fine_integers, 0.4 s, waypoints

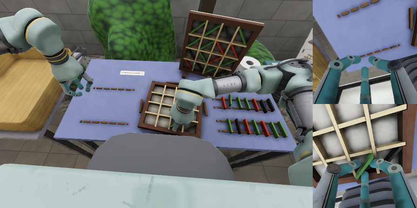R 356 -73 41, 3 2 -100, -80 -60 -4, 25, tips 0 -20 147, 18 10 147, -18 10 147. L 414 328 175, 0 0 -100, 21 -98 0, 21, tips 0 18 147, 17 -9 147, -16 -9 147. Base. Camera 95 6 599, 54 4 -84, 7 -100 0
35553,-7282,4148,-27797,13833,-302,2453,0,-1990,14665,1775,1040,14671,-1768,1004,14673,41404,32789,17549,31207,3297,-57,2094,0,1813,14703,1667,-923,14716,-1581,-907,14651,0,0,0

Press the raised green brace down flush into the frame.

35638,-7220,5832,-27771,13899,-307,2419,0,-1971,14659,1701,1050,14687,-1756,973,14685,41411,32791,17541,31217,3297,-56,2053,0,1810,14706,1631,-913,14703,-1609,-913,14663,-1,-1,-1
